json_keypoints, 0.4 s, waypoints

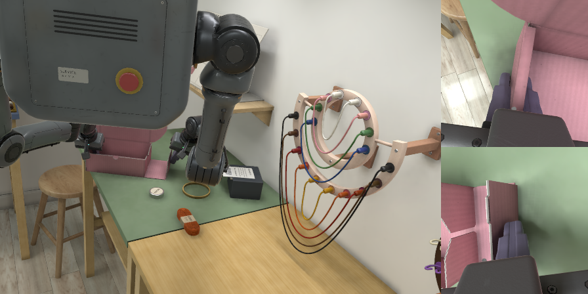R 543 -150 50, 38 35 -86, 7 -93 -35, 0. L 578 154 24, 51 -4 -86, -8 -100 0, 13. Base. Camera -748 -139 722, 90 -13 -42, -8 -99 13
{"right": {"points": [498.2, -192.4, 153.1, 542.8, -140.9, 53.7, 544.2, -159.6, 46.7]}, "left": {"points": [516.5, 158.9, 127.3, 576.8, 137.9, 24.3, 579.4, 170.9, 24.5]}, "base": [0.0, 0.0, 0.000]}

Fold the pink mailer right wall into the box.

{"right": {"points": [496.6, -193.9, 135.2, 541.2, -141.5, 36.4, 542.6, -160.4, 29.1]}, "left": {"points": [513.7, 158.0, 123.1, 576.1, 140.9, 21.3, 578.2, 164.7, 21.4]}, "base": [0.0, -0.1, 0.000]}
